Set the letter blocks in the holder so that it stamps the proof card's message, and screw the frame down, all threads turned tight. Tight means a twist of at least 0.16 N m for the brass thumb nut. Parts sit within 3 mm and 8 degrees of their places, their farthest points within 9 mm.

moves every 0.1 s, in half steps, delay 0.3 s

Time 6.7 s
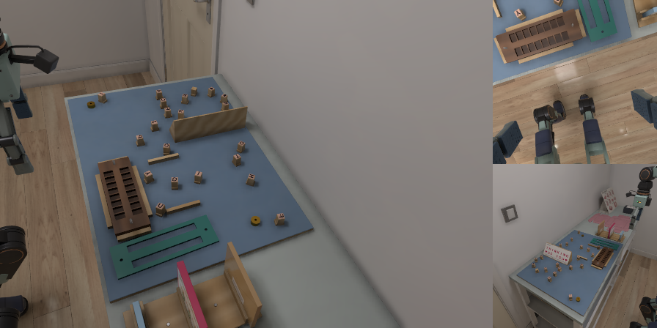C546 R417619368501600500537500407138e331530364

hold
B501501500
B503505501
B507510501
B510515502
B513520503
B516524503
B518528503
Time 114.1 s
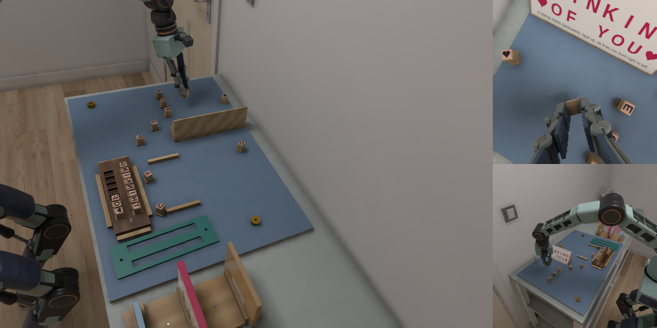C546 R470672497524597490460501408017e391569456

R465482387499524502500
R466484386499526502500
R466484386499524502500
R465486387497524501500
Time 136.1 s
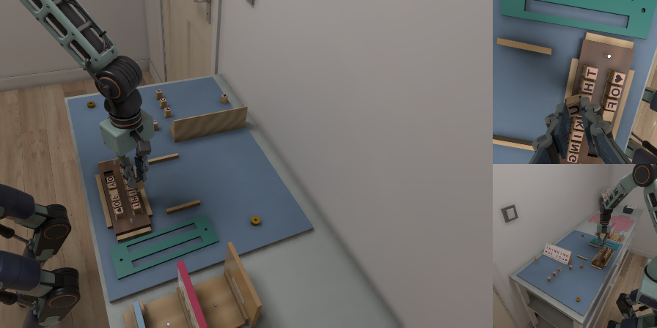C546 R452669397501600500432500426017e391541412

R447514532500532500500
R471520519500520500500
R488520507
R497514501
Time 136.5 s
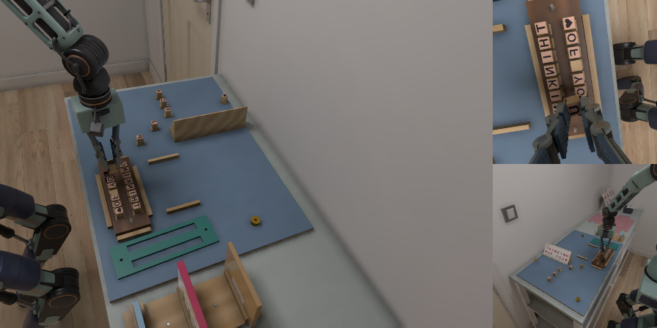C546 R436667407501600500412500453017e375534413

R500506500
hold
hold
R503514499503500502500
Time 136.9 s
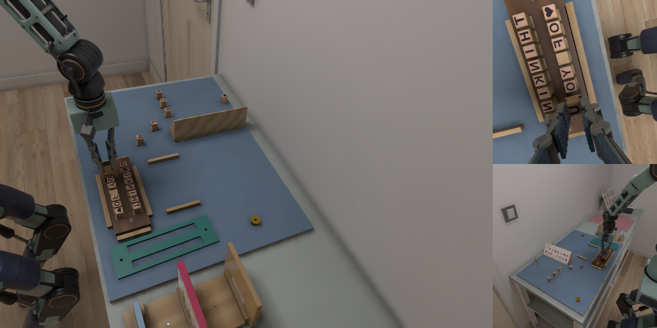C546 R433671409500600500409500458017e375535415

R502526497505502503500
R502530497
R498526499
R499520502
R500516500
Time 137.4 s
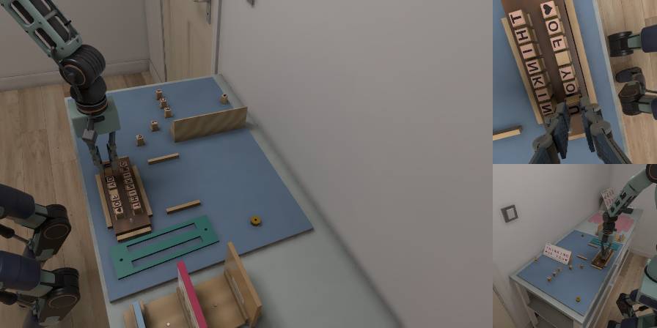C546 R433674408499600502409500459017e378536415

R500514500
R500512500
R500506500
R500502500
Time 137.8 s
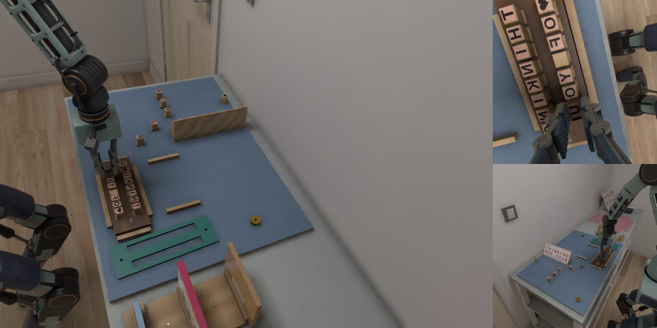C546 R433678408499600502409500459017e382538417

hold
hold
R500502500500500500510
R500502500500500500508
hold
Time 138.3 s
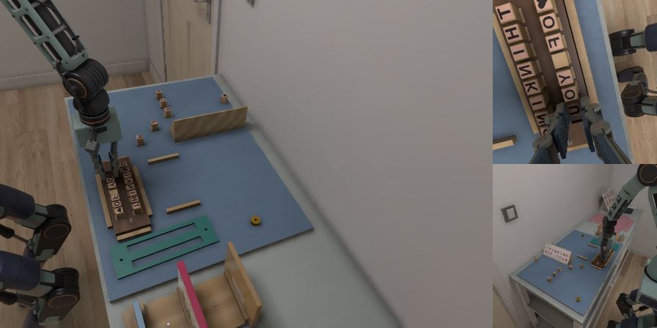C546 R433680408499600502409500459017e384539417

hold
R500492500
R500480500
R504464505500498500500
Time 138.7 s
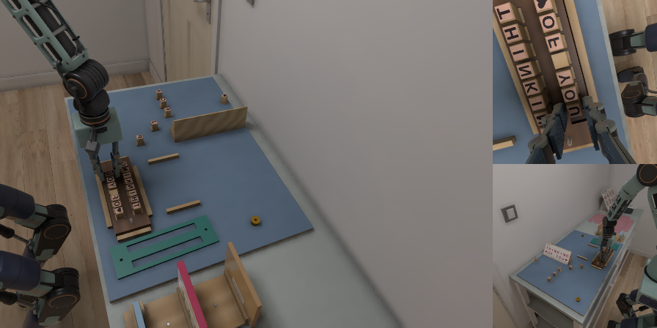C546 R433680408499600502409500459025e384539417

R509450511500494500500
R523450530496482499506
R542458560494466498500e485502526
R561472582492452494500
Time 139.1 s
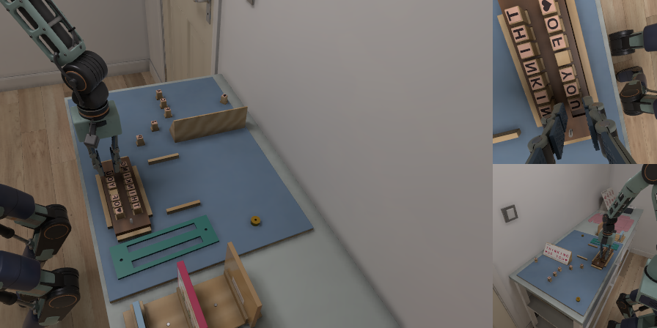C546 R434674409499600502409500458025e380537416

R568482592492444494500
R569488595493440493500
R571492596494438491500
R571494599495438489500
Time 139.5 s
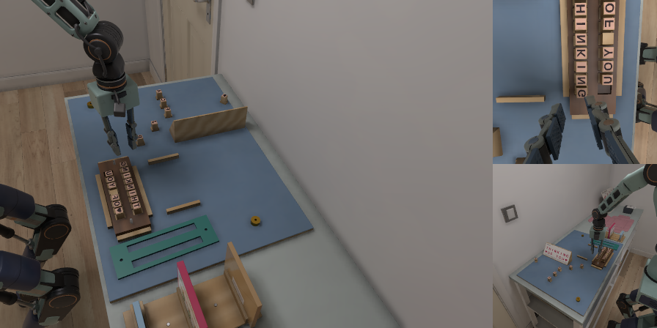C546 R444666423502600497425500434031e376537420

R572496597496438488500
R571496596499438487500
R571496596501438488500
R572498597502436487500
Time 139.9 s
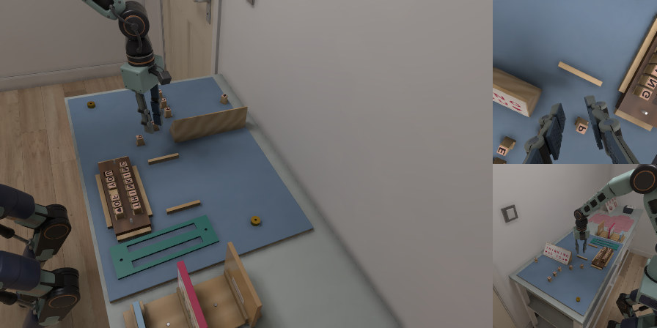C546 R459664445510599494463499407031e382543430

R572500597503436488500
R571500599503438488500
R573502600506438487500
R573504600508438488500
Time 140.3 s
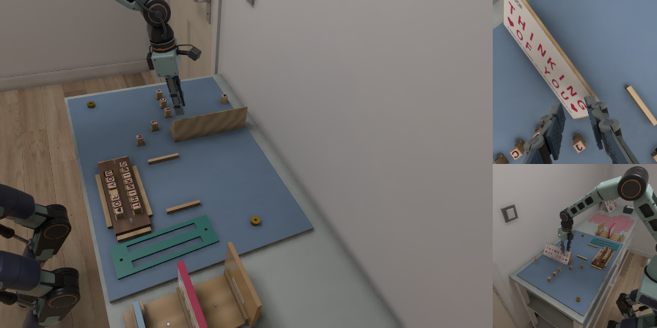C546 R475663466520598501511499401031e390550435

R571506596509438490500
R569514595509440490500
R571520596511442491500
R559532581510452492500
